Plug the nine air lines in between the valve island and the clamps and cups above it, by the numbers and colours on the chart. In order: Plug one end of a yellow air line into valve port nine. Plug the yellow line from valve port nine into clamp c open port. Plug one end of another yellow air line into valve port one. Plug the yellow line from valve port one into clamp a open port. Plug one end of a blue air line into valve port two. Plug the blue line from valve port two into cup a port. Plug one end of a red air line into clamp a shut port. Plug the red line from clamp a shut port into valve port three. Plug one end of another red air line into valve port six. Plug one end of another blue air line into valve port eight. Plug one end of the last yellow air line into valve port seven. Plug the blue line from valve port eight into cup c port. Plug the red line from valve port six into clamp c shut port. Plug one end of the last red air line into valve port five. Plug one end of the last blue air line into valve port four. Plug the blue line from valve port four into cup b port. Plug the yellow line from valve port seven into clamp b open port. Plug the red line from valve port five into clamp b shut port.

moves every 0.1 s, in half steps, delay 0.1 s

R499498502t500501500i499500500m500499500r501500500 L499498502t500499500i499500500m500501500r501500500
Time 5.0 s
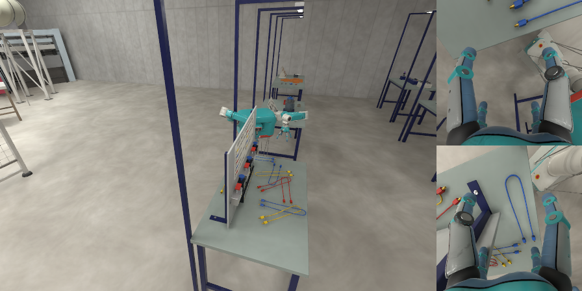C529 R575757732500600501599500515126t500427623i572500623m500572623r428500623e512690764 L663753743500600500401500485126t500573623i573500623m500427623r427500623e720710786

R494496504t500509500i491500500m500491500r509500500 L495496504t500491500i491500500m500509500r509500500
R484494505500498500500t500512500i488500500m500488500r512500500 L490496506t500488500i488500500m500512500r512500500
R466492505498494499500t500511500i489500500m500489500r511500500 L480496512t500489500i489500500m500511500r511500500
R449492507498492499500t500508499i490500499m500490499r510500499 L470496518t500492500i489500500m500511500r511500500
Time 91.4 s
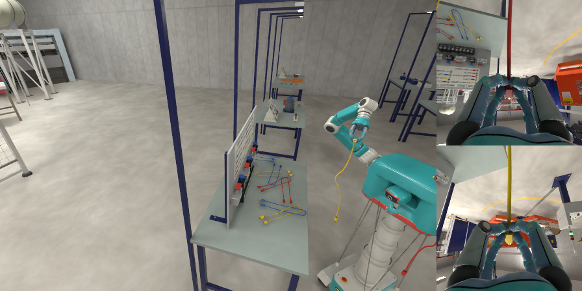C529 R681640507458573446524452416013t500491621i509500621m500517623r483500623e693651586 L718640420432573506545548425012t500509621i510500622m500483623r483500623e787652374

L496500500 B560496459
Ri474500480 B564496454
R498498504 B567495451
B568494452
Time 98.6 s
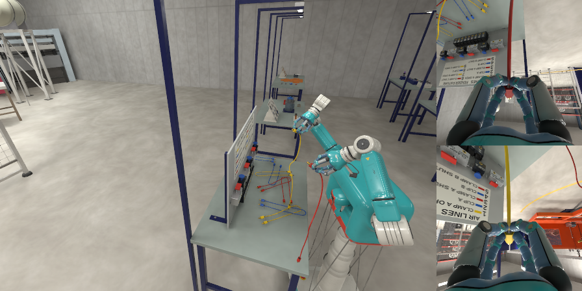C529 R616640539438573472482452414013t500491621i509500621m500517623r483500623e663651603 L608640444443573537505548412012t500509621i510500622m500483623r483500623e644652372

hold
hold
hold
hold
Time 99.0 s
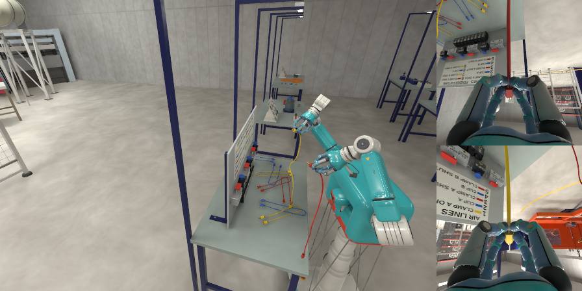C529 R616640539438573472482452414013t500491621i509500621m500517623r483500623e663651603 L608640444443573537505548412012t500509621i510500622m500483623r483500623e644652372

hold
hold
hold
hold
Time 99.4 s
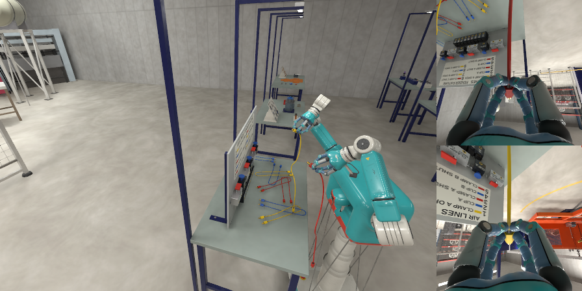C529 R616640539438573472482452414013t500491621i509500621m500517623r483500623e663651603 L608640444443573537505548412012t500509621i510500622m500483623r483500623e644652372

R490498520500506500500
R480498544500512500500
R472500558501516498500
R472500562501516498500
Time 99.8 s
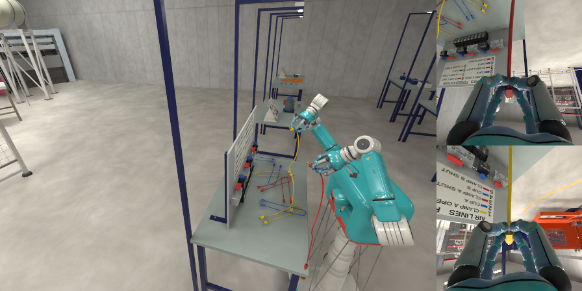C529 R613640544436573476477452415013t500491621i509500621m500517623r483500623e664652605 L608640444443573537504548412012t500509621i509500622m500483623r483500623e644652372

R472498560500516500500
R472498560500516500500
R473500561501516498500
R472500562501518498500
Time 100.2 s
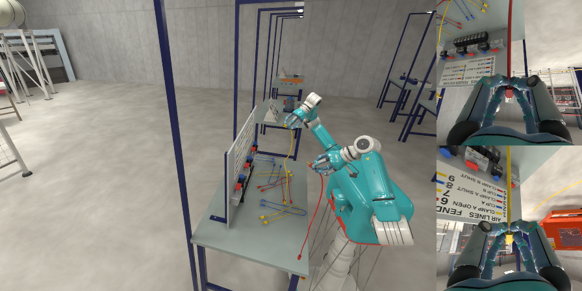C529 R607641558435574484467452419013t500491621i509500621m500517623r483500623e666654608 L608640444443573537504548412012t500509621i509500622m500483623r483500623e644652372

R470498563500518500500t500518487
R470498563500518500500
R471498561500518500500
R471500561500516500500e508502506
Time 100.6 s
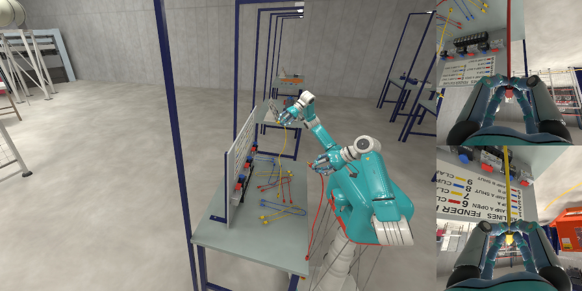C529 R600641572434574492456453424013t500491621i509500621m500517623r483500623e667656610 L608640444443573537504548412012t500509621i509500622m500483623r483500623e644652372

R472500560501516498500t500520486i472500478m500467476r533500476
R473500561501516498500t500518487i474500479m500469478r531500478
R478508561501518498500
R484522566500518496500t500520486i472500478m500467476r533500476
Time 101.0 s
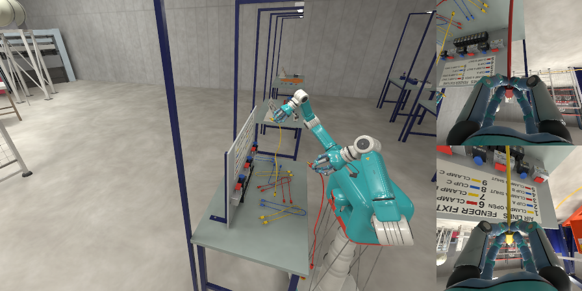C529 R594642585434575500446453430013t500491621i509500621m500517623r483500623e667657611 L608640444443573537504548412012t500509621i509500622m500483623r483500623e644652372

R499538567499518493500t500518487i474500479m500469478r531500478
R513554563498518490500
R529564544499512488500
R541566526499508488500
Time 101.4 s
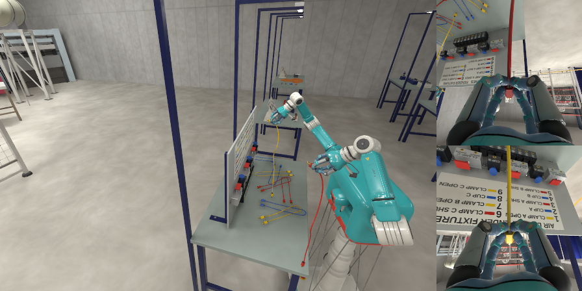C529 R594652599439579508435457438012t500491621i509500621m500517623r483500623e670661615 L608640444443573537504548412012t500509621i509500622m500483623r483500623e644652372

R548568516497506487500t500520486i472500478m500467476r533500476
R550574517497504487500t500522483i469500473m500464471r536500471
R552584522497506487500t500524481i466500469m500461467r539500467
R556592527497508487500t500525479i465500467m500460465r540500465
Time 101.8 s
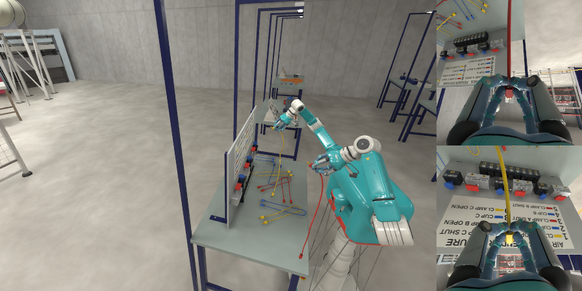C529 R604668603447584510429462441012t500491621i509500621m500517623r483500623e681668623 L608640444443573537504548412012t500509621i509500622m500483623r483500623e644652372

R560598528497508487500
R560602531497508487500t500523482i467500471m500462469r538500469
R560604531497508487500t500524481i467500469m500461467r539500467
R560604531497508487500t500520486i472500477m500466475r533500475
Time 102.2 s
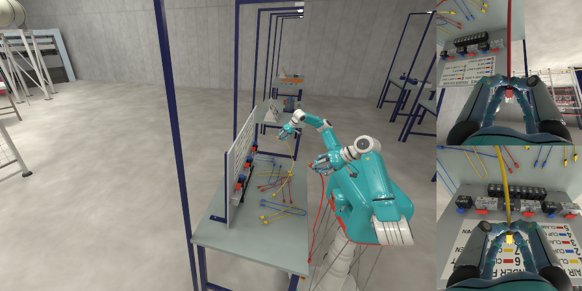C529 R617690609455589511422467446012t500491621i509500621m500517623r483500623e699673627 L608640444443573537504548412012t500509621i509500622m500483623r483500623e644652372

R560604531496508487500t500521485i471500476m500465474r534500474e582508493
R559602530496508487500t500523482i468500471m500463469r537500469e573508490
R556602531497508489500t500525479i465500467m500460465r540500465e564502486
R553606532497508489500t500521484i470500475m500465473r535500473e555500485
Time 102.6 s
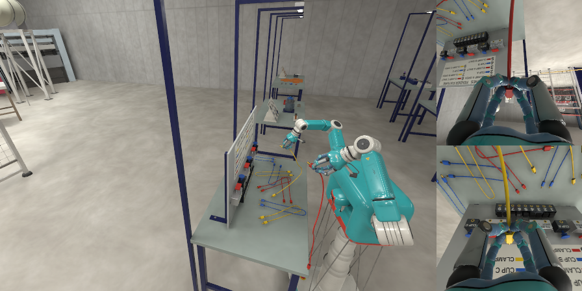C529 R630713616464593511416473452012t500491621i509500621m500517623r483500623e717675626 L608640444443573537504548412012t500509621i509500622m500483623r483500623e644652372

R534604531497506489500t500521485i471500476m500465474r534500474e526500493
R507604530497504489500t500519486i472500478m500467476r533500476e487502504
R475606530498502490500t500522484i469500474m500464472r536500472
R453606530499502493500t500524481i466500469m500461467r539500467
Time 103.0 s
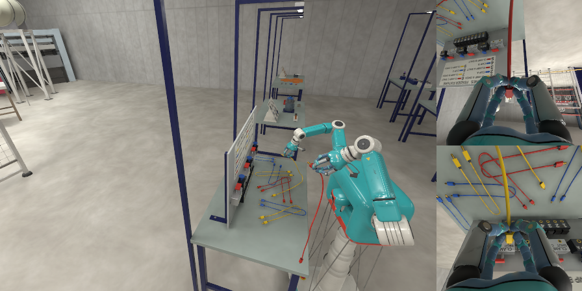C529 R635737622472595510413479456012t500491621i509500621m500517623r483500623e723675625 L608640444443573537504548412012t500509621i509500622m500483623r483500623e644652372

R445606528498500495500t500525479i465500467m500460465r540500465
R443606527496500494500
R442604529498500495500
R440602530498500495500
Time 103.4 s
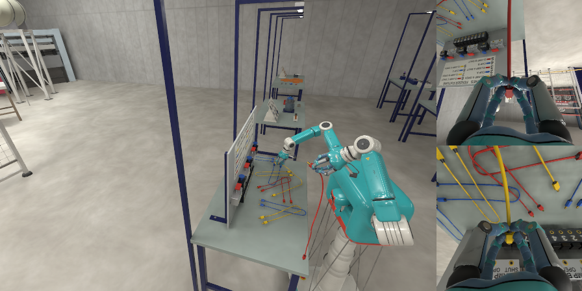C529 R624760628477597508411483457012t500491621i509500621m500517623r483500623e705679629 L608640444443573537504548412012t500509621i509500622m500483623r483500623e644652372

R432594532
R424588535499500497500
R418580537e399562486
R414570537e404564477
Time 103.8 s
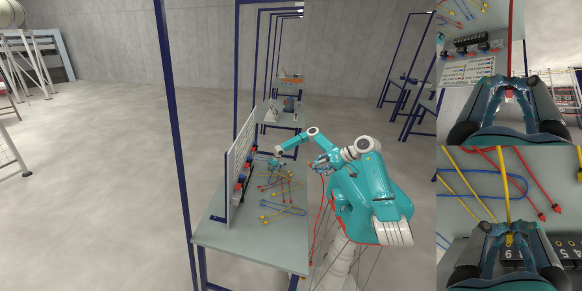C529 R609781636480598507411485457012t500491621i509500621m500517623r483500623e685691630 L608640444443573537505548412012t500509621i509500622m500483623r483500623e644652372

R418554532e414560471
R433542526e430560471
R452522518e456544477
R475510510e474522484
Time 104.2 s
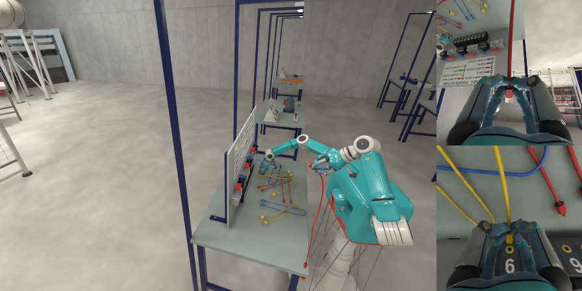C529 R592793642480598507411485457012t500491621i509500621m500517623r483500623e666704625 L608640444443573537505548412012t500509621i509500622m500483623r483500623e644652373

R489500503t500523482i467500471m500462469r538500469
Rt500521485i470500475m500465473r535500473
Rt500518488i474500480m500469478r531500478
hold
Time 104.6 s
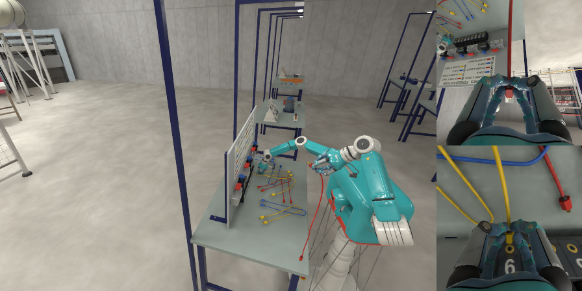C529 R590794643480598507411485457012t500491621i509500621m500517623r483500623e663707623 L608640444443573537505548412012t500509621i509500622m500483623r483500623e644652372

hold
R496496503i473500479m500468478
R489494503502498501500m500469478
R484494505
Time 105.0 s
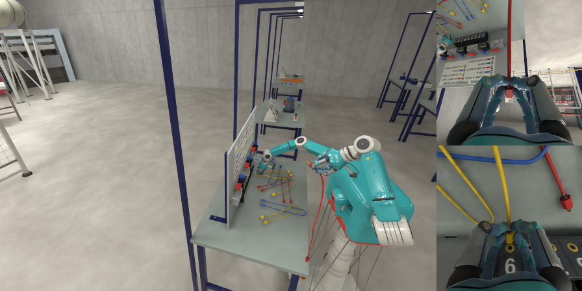C529 R589794644479598508411485456012t500491621i509500621m500517623r483500623e662707622 L608640444443573537505548412012t500509621i509500622m500483623r483500623e644652372

R480494508m500468478
R481496506m500469478
R487498504
R492498503t500521485i470500475m500465474r534500474
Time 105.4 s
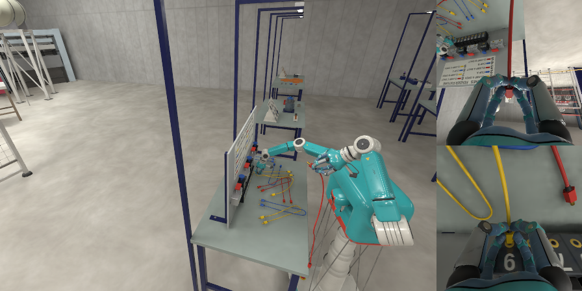C529 R585793645479598508411485456013t500491621i509500621m500517623r483500622e659709620 L608640444443573537505548412012t500509621i509500622m500483623r483500623e644652372

Rt500523482i467500471m500463470r537500470
Rt500526479i465500466m500460465r540500465
hold
hold
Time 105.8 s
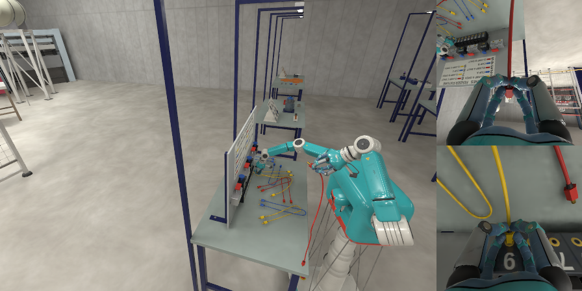C529 R585793645479597508411485456012t500491621i509500621m500517623r483500622e658710620 L608640444443573537504548412012t500509621i509500622m500483623r483500623e644652372

R494498504
R483496507499500502500
R477496510501500503500
R469496511
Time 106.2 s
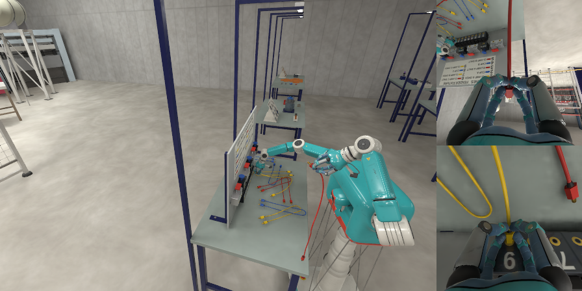C529 R584793645479598507412485456012t500491621i509500621m500517623r483500622e657711619 L609640443443573537504548413012t500509621i509500622m500483623r483500623e644652372

R469496511
hold
hold
hold
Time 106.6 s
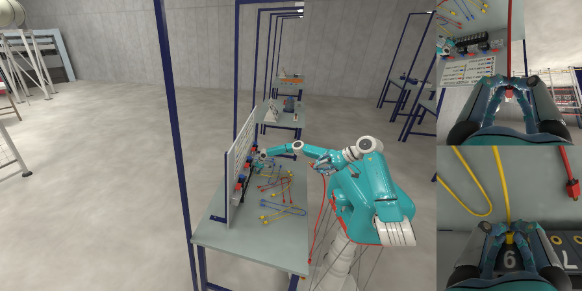C529 R583793646480598507412486456012t500491621i509500621m500517623r484500622e654713616 L609640443443573537504548413012t500509621i509500622m500483623r483500623e644652372

hold
R491496504
R505496498
R508498497
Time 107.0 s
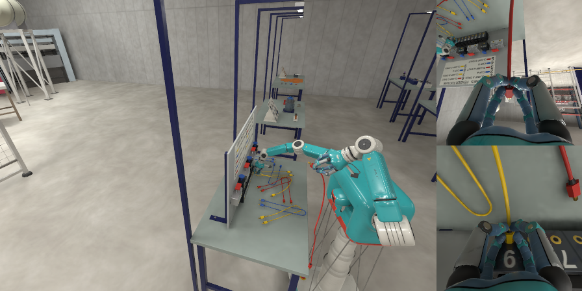C529 R583793646479597508412485456012t500491621i509500621m500517623r484500622e655712617 L608640444443573537504548412012t500509621i509500622m500483623r483500623e644652372

hold
Rt500523481i467500470m500462468r538500468
Rt500524481i467500469m500461467r538500467
Rt500525479i466500467m500460465r540500465
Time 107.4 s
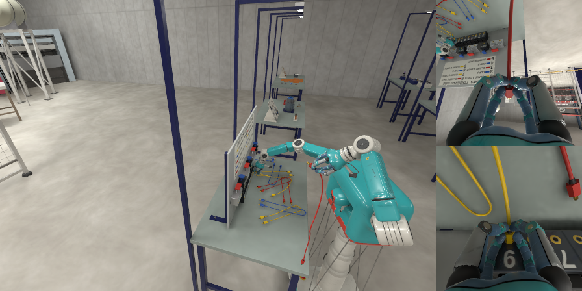C529 R583793645478597508412484456012t500491621i509500621m500517623r483500623e657711619 L608640444443573537505548412012t500509621i509500622m500483623r483500623e644652372

Rt500519485i472500475m500466473r534500473
R503498499t500503496i491500493m500484491r516500491
Rt500488501i511500501m500503499r496500499
Rt500484503i516500503m500508501r492500501
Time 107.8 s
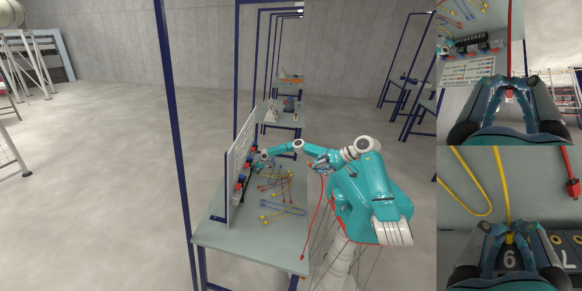C529 R583793645478597508412484456013t500490620i510500621m500517623r483500622e657711619 L608640444443573537505548412012t500509621i509500622m500483623r483500623e644652372

Rt500483503i517500503m500509501r491500501
Rt500491502i511500502m500508501r492500501
Rt500498500i504500500m500503500r496500500
Ri499500500r499500500
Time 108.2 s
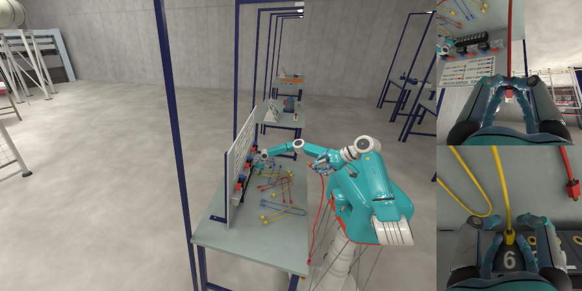C529 R583793645478597508412484456038t500473623i526500623m500525623r474500623e657711619 L608640444443573537505548412012t500509621i509500622m500483623r483500623e644652372

Rt500502500i499500500r501500500
R500496500i499500500r502500500
hold
hold
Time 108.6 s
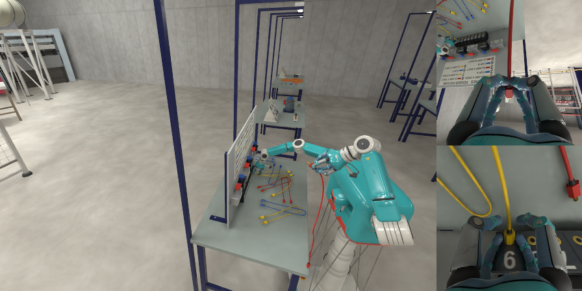C529 R583793645478597508412484456036t500475623i525500623m500524623r475500623e657711619 L608640444443573537505548412012t500509621i509500622m500483623r483500623e644652372

Rm500501501
hold
hold
hold
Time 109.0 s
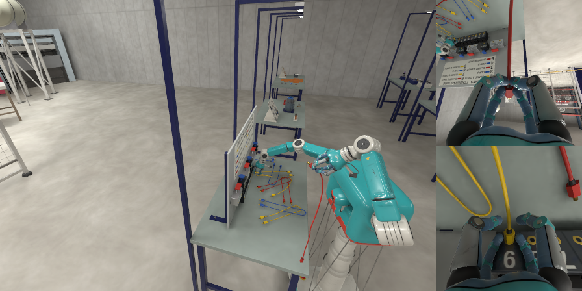C529 R583793645478597508412484456036t500475623i525500623m500525624r476500623e657711619 L608640444443573537505548412012t500509621i509500622m500483623r483500623e644652372

hold
hold
hold
hold
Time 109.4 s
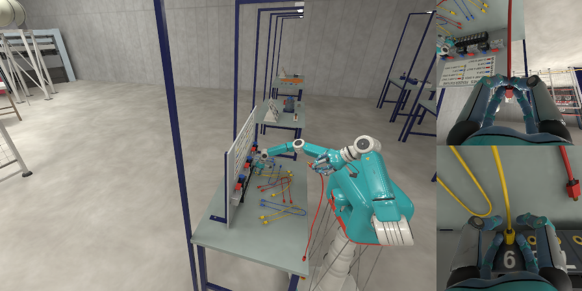C529 R583793645478597508412484456036t500475623i525500623m500525624r476500623e657711619 L608640444443573537504548412012t500509621i509500622m500483623r483500623e644652372

Rm500500499
hold
hold
hold
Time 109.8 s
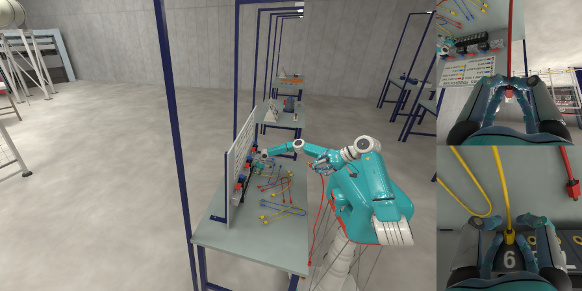C529 R583793645478597508412484456035t500475623i525500623m500524623r476500623e657711619 L608640444443573537504548412012t500509621i509500622m500483623r483500623e644652372

Rm500502500
hold
hold
Rm500502501
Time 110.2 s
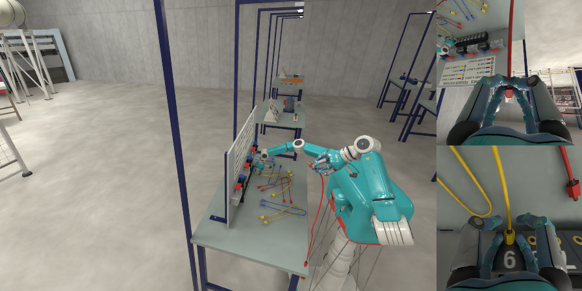C529 R583793645478597508412484456035t500475623i525500623m500524622r476500623e657711619 L608640444443573537505548412012t500509621i509500622m500483623r483500623e644652372

hold
Rm500502501
hold
hold
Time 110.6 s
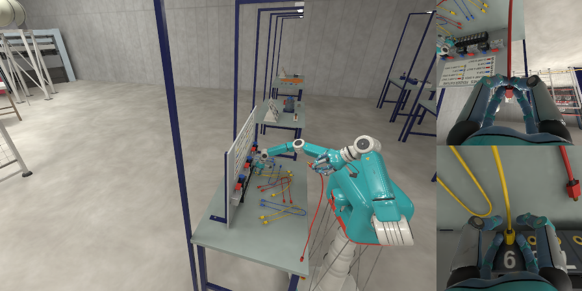C529 R583793645478597508412484456036t500475623i525500623m500525623r476500623e657711619 L608640444443573537505548412012t500509621i509500622m500483623r483500623e644652372

hold
hold
hold
hold
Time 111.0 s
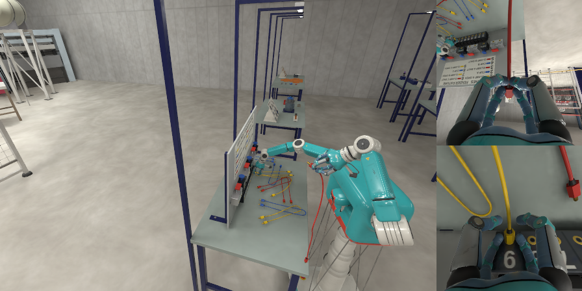C529 R583793645478597508412484456036t500475623i525500623m500525623r476500623e657711619 L608640444443573537505548412012t500509621i509500622m500483623r483500623e644652372

hold
hold
R505490498t500496500i504500500m500505500r496500500
R512482495m500506500
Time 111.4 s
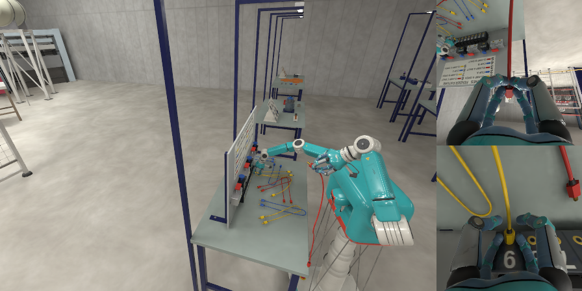C529 R583793645478597508412484456036t500475623i525500623m500525623r476500623e657711619 L608640444443573537505548412012t500509621i509500622m500483623r483500623e644652372

R522472489500498500500i503500500m500504500
R532466478500494500500m500501500
R539470455500484500500m500499500
R544480433500476500500e543456522 Le500500500
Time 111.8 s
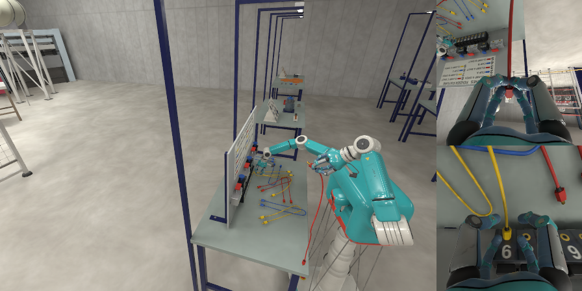C529 R588787642478597508413484453044t500472623i528500623m500530623r472500623e663705623 L608640444443573537505548412012t500509621i509500622m500483623r483500623e644652372

R546494416500468500500e536464517
R548506403500460500500
R548516399498458499500
R549520397498458499500
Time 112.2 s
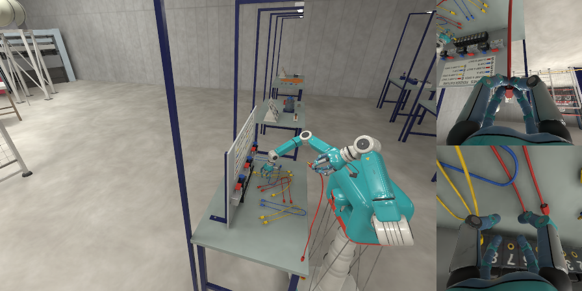C529 R598787623476597502428484432044t500472623i528500623m500529623r472500623e671697627 L608640444443573537505548412012t500509621i509500622m500483623r483500623e644652372

R548526399500458500500
R546530402500458500500
R541534407500460500500
R538536418500464500500e483516494
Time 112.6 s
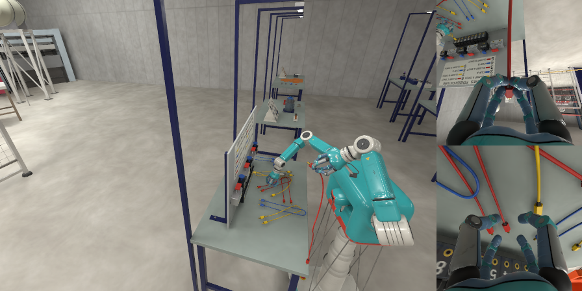C529 R607793601477597494452484414044t500472623i528500623m500529623r472500623e673698628 L608640444443573537505548412012t500509621i509500622m500483623r483500623e644652372

R528528440500474500500e483512494
R517516462497482501500
R509508482
R504502493500498500500
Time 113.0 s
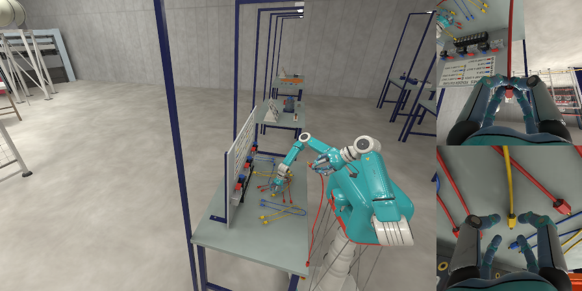C529 R613799590478597490468483407044t500472623i528500623m500529623r472500623e671701627 L608640444443573537505548412012t500509621i509500622m500483623r483500623e644652372

hold
R500496500
hold
hold
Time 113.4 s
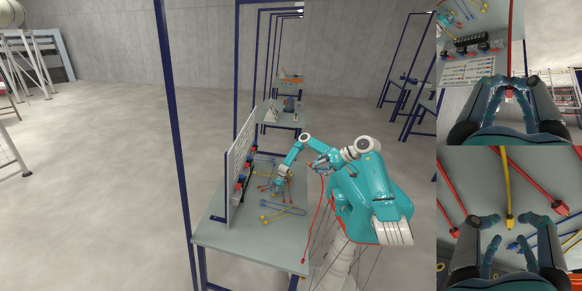C529 R613799589478597490468483407044t500472623i528500623m500529623r472500623e670701627 L608640444443573537505548412012t500509621i509500622m500483623r483500623e644652372

hold
R501498503
hold
hold
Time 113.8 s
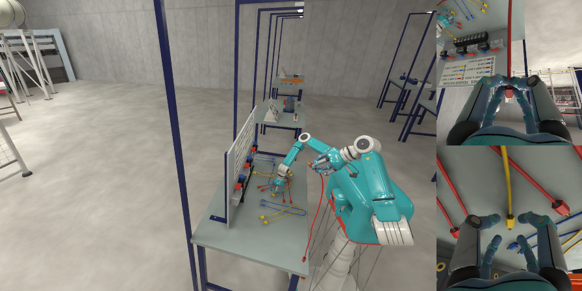C529 R613799590478597490468483407044t500472623i528500623m500529623r472500623e670701627 L608640444443573537505548412012t500509621i509500622m500483623r483500623e644652372

hold
R503508499t500502500i498500500m500498500r501500500
R504520500t500507498i491500497m500490497r508500498
R504530500498500499500t500502500i498500500m500497500r502500500
